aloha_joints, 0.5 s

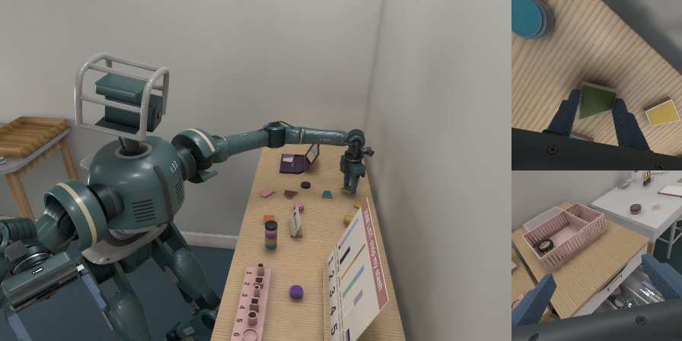R joints 3 64 49 141 -112 94 32, 376 -398 273, 88 -7 -46, -8 -100 0, 110. L joints 79 76 -76 49 -94 90 29, 402 680 30, 0 0 -100, 83 -56 0, 42. Torso joints 255. Base. Camera 908 -534 831, -55 67 -50, 78 63 -1
[1.378, 1.329, -1.332, 0.864, -1.642, 1.575, 0.505, 0.38, 0.049, 1.118, 0.849, 2.463, -1.956, 1.637, 0.557, 1.00, 0.255, 0.000, 0.000, 0.000]

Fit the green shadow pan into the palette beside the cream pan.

[1.419, 1.346, -1.316, 0.889, -1.667, 1.627, 0.529, 0.35, 0.049, 1.117, 0.851, 2.463, -1.956, 1.638, 0.556, 1.00, 0.255, 0.000, 0.000, 0.000]
